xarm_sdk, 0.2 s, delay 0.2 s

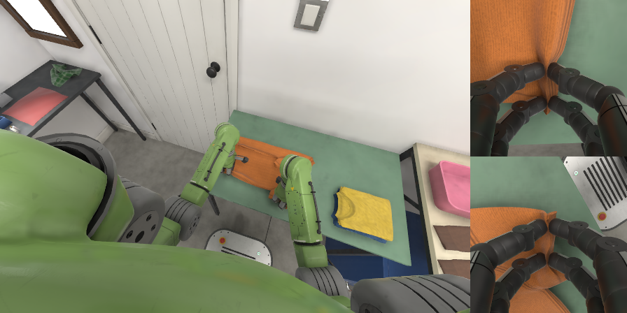R 341 -112 830, -12 -10 -99, -83 56 4, 0, tips 18 -8 147, 18 8 147, -18 6 147, -18 -9 147. L 415 162 814, -9 0 -100, -100 0 9, 0, tips 18 4 147, 18 -11 147, -18 -9 147, -18 7 148. Base. Camera 95 20 1566, 47 15 -87, 30 -95 0
right.set_servo_cartesian([341.1, -111.8, 830.0, 177.5, -8.6, -123.9])
right.set_gripper_position(0)
right.move_thumb(18.3, -8.1, 147.0)
right.move_index(18.4, 7.7, 147.3)
right.move_middle(-18.4, 5.6, 146.8)
right.move_ring(-18.4, -9.3, 147.1)
left.set_servo_cartesian([415.1, 161.5, 813.5, 174.9, 0.1, -89.8])
left.set_gripper_position(0)
left.move_thumb(18.1, 4.3, 147.1)
left.move_index(18.4, -10.8, 146.6)
left.move_middle(-18.4, -8.7, 147.1)
left.move_ring(-18.4, 6.8, 147.5)
base.move(0.0, 0.0, 0.0)

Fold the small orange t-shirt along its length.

right.set_servo_cartesian([323.3, -111.8, 834.1, 175.9, -10.6, -123.2])
right.move_thumb(18.3, 20.5, 129.2)
right.move_index(18.4, -32.8, 118.7)
right.move_middle(-18.4, -32.1, 119.0)
right.move_ring(-18.4, 30.5, 119.5)
left.set_servo_cartesian([393.3, 161.6, 814.6, 172.5, -0.2, -89.7])
left.set_gripper_position(1)
left.move_thumb(18.1, -24.5, 128.2)
left.move_index(18.4, 28.7, 120.0)
left.move_middle(-18.4, 30.8, 118.6)
left.move_ring(-18.4, -32.9, 118.0)
